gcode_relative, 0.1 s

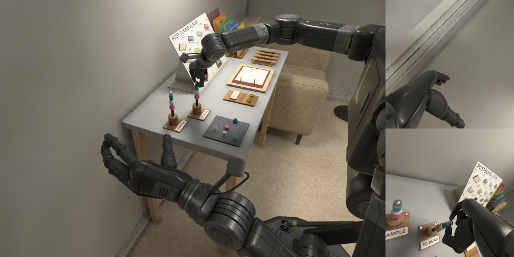R 602 -177 146, 0 -1 -100, 77 -64 0, 8, tips 17 31 106, 18 63 108, 7 44 68, -10 41 60, -22 40 54. L 475 362 336, 76 -65 5, -60 -73 -32, 96, tips 15 12 123, 21 -106 124, 4 -106 125, -13 -107 122, -28 -104 102. Base. Camera 221 640 662, 34 -69 -64, -90 -43 -2

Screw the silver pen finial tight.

T1 G91 G1 X0.5 Y0.1 Z-0.2 A0.0 B0.1 C11.3 S7.7
T1 M100 (middle) 0.0 -0.8 1.8
T1 M100 (ring) 0.0 -1.2 1.7
T1 M100 (little) 0.7 -1.9 1.7
